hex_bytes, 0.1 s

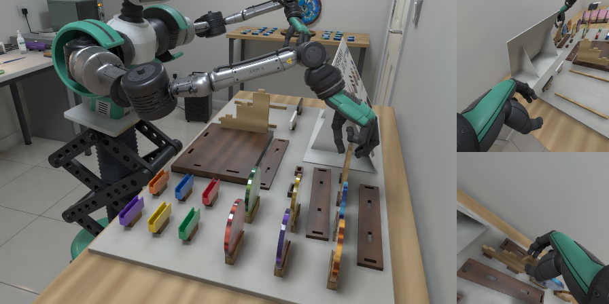R 264 357 708, 0 100 0, 95 0 -31, 20, tips 15 30 125, 24 65 125, 6 65 125, -10 40 66, -22 39 59. L 242 312 1436, -30 92 -23, -60 0 80, 40, tips 15 -19 125, 23 -74 125, 6 -74 125, -10 -40 66, -22 -39 59. Base. Camera 501, 0 46 89, 100 -1 0

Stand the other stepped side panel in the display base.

8027FD808800800800E228008138008007EF8008007F080080080080080080080080080080080080080094C800800800800800800800800800800800800800800800800800800
